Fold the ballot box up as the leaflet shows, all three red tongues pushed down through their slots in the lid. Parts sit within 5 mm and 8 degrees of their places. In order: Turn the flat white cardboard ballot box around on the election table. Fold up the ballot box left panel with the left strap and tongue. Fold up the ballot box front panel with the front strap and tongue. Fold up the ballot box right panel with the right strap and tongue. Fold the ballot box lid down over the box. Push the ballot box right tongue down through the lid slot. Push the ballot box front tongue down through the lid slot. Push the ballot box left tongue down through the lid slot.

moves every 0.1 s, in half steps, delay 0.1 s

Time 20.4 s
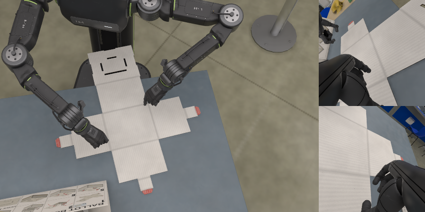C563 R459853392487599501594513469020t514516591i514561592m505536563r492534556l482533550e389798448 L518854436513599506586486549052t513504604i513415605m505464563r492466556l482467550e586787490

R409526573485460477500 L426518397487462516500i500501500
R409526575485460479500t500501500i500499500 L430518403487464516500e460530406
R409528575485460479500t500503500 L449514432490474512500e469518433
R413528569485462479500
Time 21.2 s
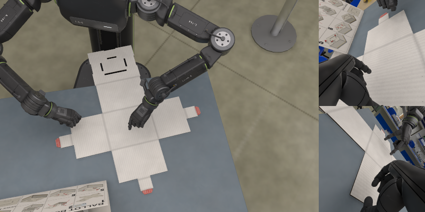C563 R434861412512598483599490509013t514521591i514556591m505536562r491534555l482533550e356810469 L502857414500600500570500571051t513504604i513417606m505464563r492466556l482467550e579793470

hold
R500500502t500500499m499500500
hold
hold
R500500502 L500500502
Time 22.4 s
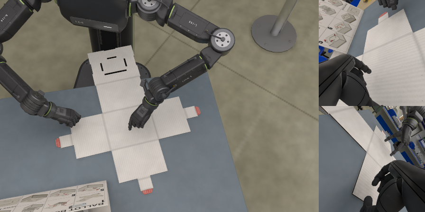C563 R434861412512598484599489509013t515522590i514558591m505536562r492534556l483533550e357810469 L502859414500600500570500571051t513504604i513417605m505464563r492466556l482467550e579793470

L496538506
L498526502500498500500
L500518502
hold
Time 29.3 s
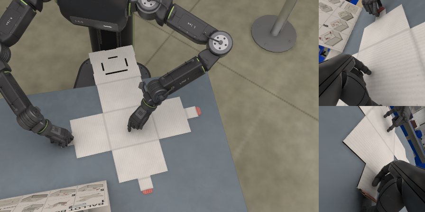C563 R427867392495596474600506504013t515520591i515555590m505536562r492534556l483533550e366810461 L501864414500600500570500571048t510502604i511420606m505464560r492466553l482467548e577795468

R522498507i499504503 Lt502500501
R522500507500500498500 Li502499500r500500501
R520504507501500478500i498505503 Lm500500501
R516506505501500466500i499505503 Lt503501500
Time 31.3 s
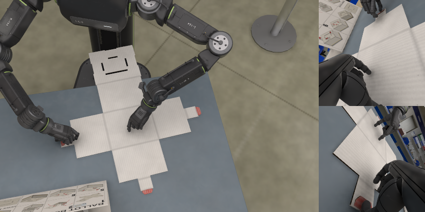C563 R434863395512596474599489504030t514509592i513566591m505536562r492534556l483533550e363811463 L501864414500600500570500572048t511502605i512420605m505464560r492466553l482466548e577796468

R512482599501494484500t500501499
R512512595501494482500t500505499 Lt502501500
R514536565501494484500 Lm500500501r500500501
R517546537500496488500
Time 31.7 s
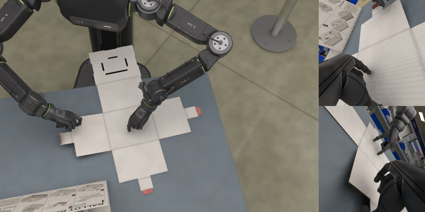C563 R436860410520594474598481507031t513509591i513568591m505536562r492534556l483533550e355814472 L501864414500600500570500572048t510502605i511419605m505464561r492466554l482467549e577796468

R525538517500498492500
R536518511 Ll501500501
R534484509500498502500e509486484
R528452507500498506500e501464478
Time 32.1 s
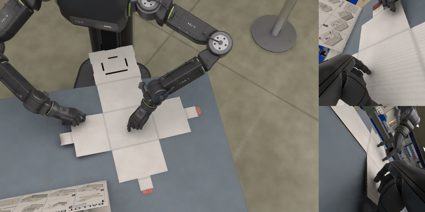C563 R440866414524594474597477508029t513510591i513568591m505536562r492534556l483533550e356817472 L501864414500600500570500571048t511502605i511419605m505464561r492466555l482467549e577796468

R528424509498498510500
R536410509493498514500
R549406514491496516500
R563410516491496516500t499500500
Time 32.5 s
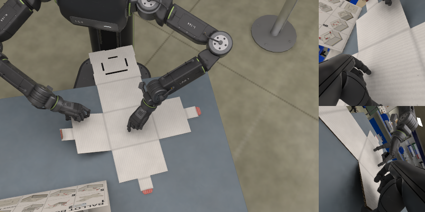C563 R444855415520594473598482510029t513510591i513568591m505536562r492534556l483533550e356810469 L501864414500600500570500571048t511502605i511419605m505464561r492466555l482467549e577796468

R575422521492494512500
R585432525492494510500
R593444528494494506500
R601456530494494502500t499501499e568470451
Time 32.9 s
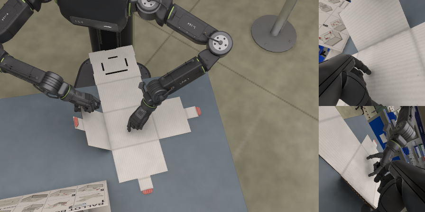C563 R457840419513594468599491514030t513510591i513568591m505536562r492534556l483533550e364801459 L501864414500600500570500571048t511502605i511419605m505464561r492466555l482467549e577796468

R607472530494496500500
R607486530492496498500
R597500528
R581510523t500501500
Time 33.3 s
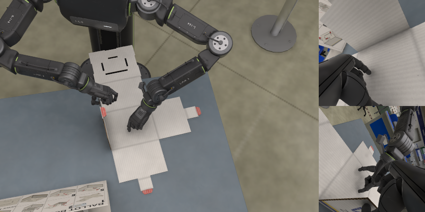C563 R473836423513593466598492516029t513511591i513568591m505536562r492534556l483533550e374798453 L501864414500600500570500571048t511502605i511419605m505464561r492466555l482467549e577795468

R553510516
hold
hold
R502500500500498500500
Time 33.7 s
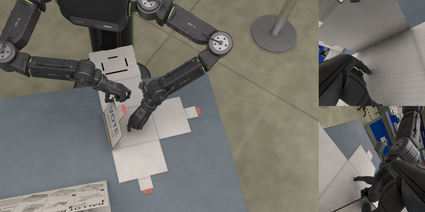C563 R483837426514592465598492517028t512511591i513568591m505536562r492534556l483533550e382800450 L501864414500600500570500571048t511502605i511419605m505464561r492466555l482467549e577795468

R500500500
Rt501500500
hold
R494482498
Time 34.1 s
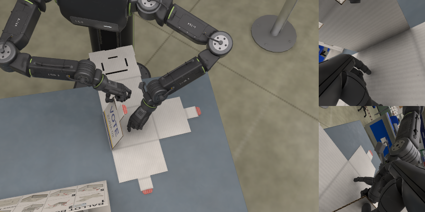C563 R483837426514592465598492518028t513511591i513568591m505536562r492534556l483533550e382799450 L501864414500600500570500571048t511502605i511419605m505464561r492466555l482467549e577795468

R482448495
R480436487504508500500t500495503i500505504 L506500502t502502500i501498500
R491454480512520500500t500488509i499511510 L508464496500496500500t502504500i501496500m500500501
R505480472520530503500t500486512i500513513 L517438481502488502500t502500497i501504496r500500501
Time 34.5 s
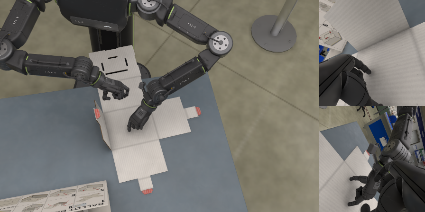C563 R481829424513593466599491513037t513506595i512574597m505536562r492534556l483533550e381795450 L502863414500600501569499572051t512504605i512417605m505464561r492466555l482467549e578795468

R513494472524536503500t500491509 L526432459504476504500t501492493i501513487
R513502472526538503500t502496505i501503503 L536448443508466506500t500489488i501512486
R513512472526538501500t500499501 L541468432510460506500t500489488i501509491
R511530470526538501500 L543478428510458506500t500490492i501510497
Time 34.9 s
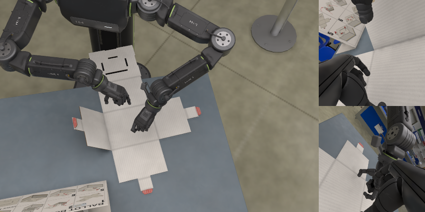C563 R483829420506597477600492494051t514496604i513583605m505536562r492534556l483533550e385794448 L506854407498600503559499581034t513494596i513431592m505464562r492466555l482467550e579793469

R509556472524538503500e528516495 L545484426510458506500t501490497i501511500
R509582476524538503500t499499500 L543488426510458506500i500505500
R507604478524538503500 L543494424510458504500i500503500
R505618482520534501500 L541504422510458504500
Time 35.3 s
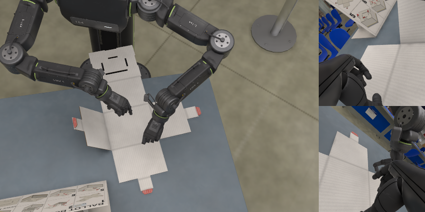C563 R485839416501600491596497471052t513495604i513583605m505536562r492534556l483533550e390796447 L513852395492599509538495592018t514483591i514441592m505464562r492466555l482467550e577792467

R500626488514524501500 L537514415508458504500
R500614494508514500500 L535526413508458504500t500497499i500501500e464512451
R498586500 L535534411508458504500t500499500e458512446
R498558502 L536538409508458504500t500493498i501508497m500500499r500500499l500500499
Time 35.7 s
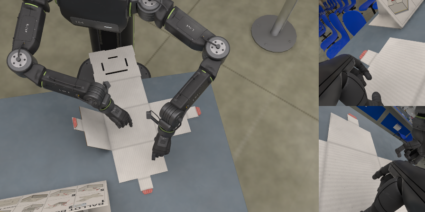C563 R485860413500600501591500458052t513495604i513583605m505536562r492534556l483533550e395809449 L521855378485598513512489599015t514480591i514442592m505464562r492466556l482467550e571794458

R498538502 L534538407508458504500t500499500i500501500m500499500r500501500l500500501
R500526504 L527532425506466504500i500498501l500500501
R498520502 L516520455504478502500m500500501
R498522502
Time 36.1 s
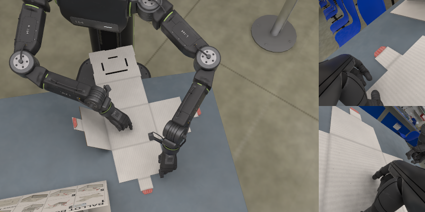C563 R485864413501600500591500458053t512495604i513583605m505536562r492534556l483533550e395811450 L525860366480597514494484599013t514479591i514443592m505463562r492467556l482467550e564797451

Lr500499500
Rt501502501
hold
hold
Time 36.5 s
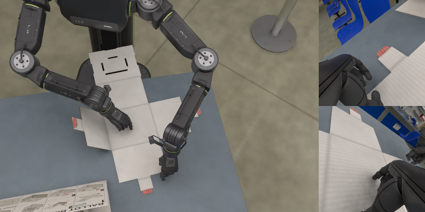C563 R486864414501600500591499458053t512494604i512583606m505536562r492534556l483533550e395811450 L526861365480597514491484598014t514479591i514442592m505463563r492466556l482467550e562797449

hold
hold
Rt502503500i501501499
L500500496
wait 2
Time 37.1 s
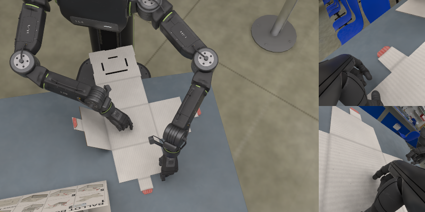C563 R486864413501600500591499458053t512494604i512583605m505536562r492534556l483533550e395811450 L526861365480597514491484598014t514479591i514442592m505463563r492466556l482467550e562798449

Rt502504501
Rt502505501
Ri501501501
hold
Rt502505502 L500510502
Ri501500500 L500530504
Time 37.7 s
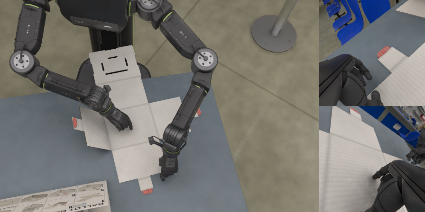C563 R485864413500600500591500458053t512494604i513583606m505536562r492534556l483533550e395811450 L526861364480597514491484598014t514479591i514442592m505463563r492466556l482467550e562798449

Rt502505502 L500540508
Rt501505501r500500499 L498536510
Rt500510502i500492502m500500499r500500498l500500499 L495524516
Rt500518502i500484503m501500497r500500497l500500498 L493510522
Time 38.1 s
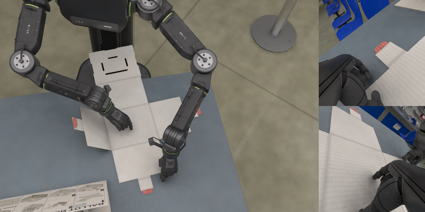C563 R486864413501600500591499458052t512495605i513583606m505536562r492534556l483533550e395811450 L526867366480597514491484598014t514479591i514442592m505463563r492466556l482467550e562800449

Rt501523501i501479502 L493500522
R496522502t502531500i502472501m500500497r500500498l501500498 L495492518
Rt502534500i502469500m500500497r500500498l501500498 L496484512i500504499
Rt502530500i502472500r500500498 L498474508i500507499
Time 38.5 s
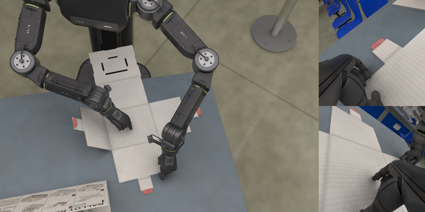C563 R486864413501600500591499458046t512499605i512578607m505536559r492534553l483533548e396811450 L525866368480597513491485598017t514479591i514436593m505463563r492466556l482467550e564799451

Rt502524500i502478500m500500497r500500498l500500498 L498462508i501509498
Rt502518500i502484500r500500498l500500498 L496448512i502511497
Rt501515500i501487500m500500497r500500498 L493438520i502512496
Rt501512500i501490500r500500498l500501498 L491428528i502513496e521468517
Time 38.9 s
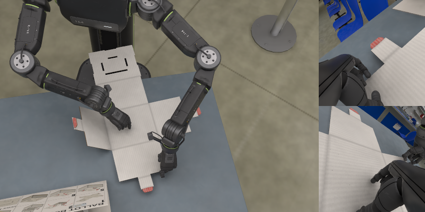C563 R486863413501600500591499458039t512504606i512574607m505536556r492534550l482533545e395811450 L525861369480597513491485598017t514479591i513435594m505463563r492466556l482467550e565797452

Rt501510500i501492500m500501498r500501498 L489424538i502515495e525468523
Rt501508500i501494500 L484424549i503516494e527470527
Rt501505500i501497500m500501499l500501499 L482430561i503516494e529472531
Rt501502500i501500500r499501499 L477436571i503516494
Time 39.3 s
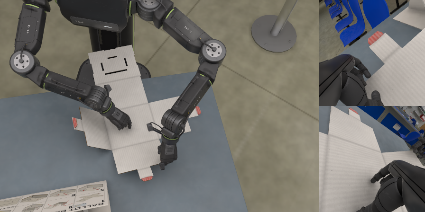C563 R486863413501600500591499458040t512503606i512574607m505537553r492534548l482534544e395811450 L524848374480597512490486598016t514479591i513437592m505463563r492466556l482467550e569792455

Rt501499500i501502500m500500501l500501500 L484450551i502514496
Rt500498500i500504500m500500502r500501501l500500501 L496464504
Rt501496500i500505500m500499503r500500502l500499502 L506478446i500504501
Rt501495499m500499503r500500503l501499503 L508484400502502502500i499494504
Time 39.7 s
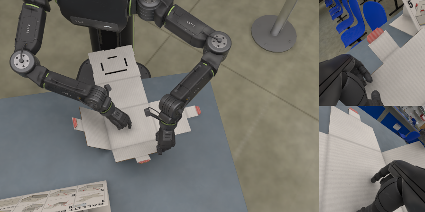C563 R486863414500600500591499458040t511504606i512575607m505538554r492535548l482535544e395811450 L522838381480597513491485598008t514479591i516453587m505464562r492466556l482467550e572789458

Rt501494499i501506498m500499503r500499503 L497496380500504502500i498491505
Rt501497500i501502499m500500503 L481508375500504502500i498491504
Rt501500500i501500499m500500501 L460524384i499495501
Rm500501499r500501499l500500499 L442542398500504500500
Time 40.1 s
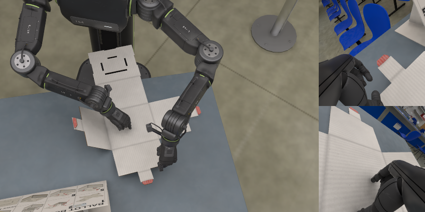C563 R486864413500600500591500458041t512502605i512575607m505536558r492534551l482534546e396811450 L522837364479597515493483598012t514479591i514445591m505464562r492466556l482467550e563790448

L441544424
Rm500500498r500501498 L458532456
L481514481498500500500
hold
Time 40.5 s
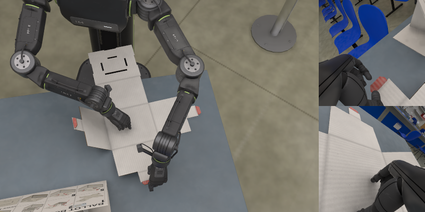C563 R486864413500600500591500458041t512502605i513575607m505537556r492535550l482534545e396811450 L513844350479596516495482598014t514479591i514442591m505464562r492466556l482467550e546794436

hold
hold
hold
hold
L502526490502498500500
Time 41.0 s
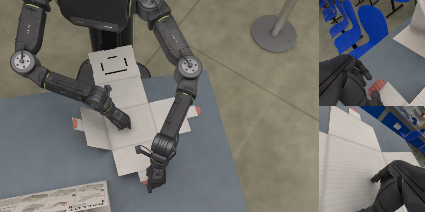C563 R486864413500600500591500458041t512502605i512575607m505537556r492535550l482534545e396811450 L513844349478596515495483598014t514479591i514443591m505464562r492466556l482467550e546794436

L507550484504498500500
L507556486e467518485
L502544496
L498532510
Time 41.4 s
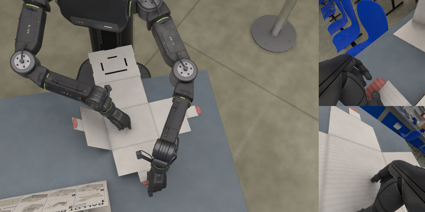C563 R486864413500600500591500458041t512502605i513575607m505537556r492535550l482534545e396811450 L514852347478596517494481598014t514479591i514442591m505464562r492466556l482467550e541796435

L495532518
Rt501499500i500502499m500500501r500500501 L498554510496500500500
L500574500492500500500
L500576494482500499500
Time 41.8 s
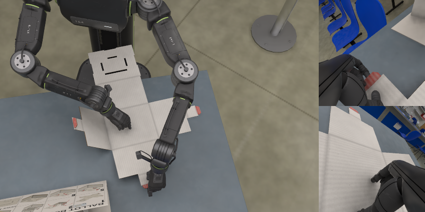C563 R486864413500600500591500458041t512502605i512575607m505537556r492535550l482534545e396811450 L514857349478596516494482598014t514479591i514441592m505463562r492466556l482467550e543798436

Rt501499501 L500562498472500497500
L498536504464500497500
L496516512462500499500i501503499
Rt501500500i501501499 L493504516464500499500t499500501
